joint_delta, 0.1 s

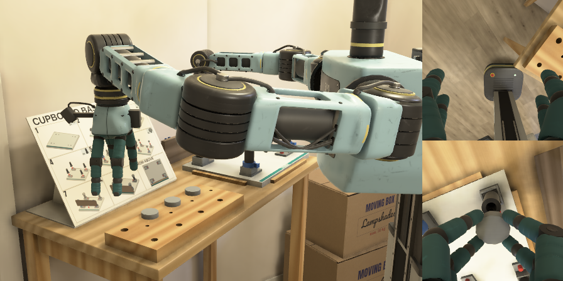R joints 84 83 -84 65 -90 90 -148, 412 -629 113, 0 1 -100, 64 -77 -1, 21, tips 19 -18 130, 19 19 131, -19 20 130, -19 -19 130. L joints 97 31 -84 86 -85 100 -35, 514 122 208, 0 0 -100, 0 -100 0, 112, tips 19 66 131, 19 -66 131, -19 -66 131, -19 66 131. Torso joints 734. Base. Camera 287 961 512, 6 -96 -27, -100 -6 0

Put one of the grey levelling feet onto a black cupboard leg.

R497502499503500495502485t499508498i501485495m501487495r501513494 B500500500
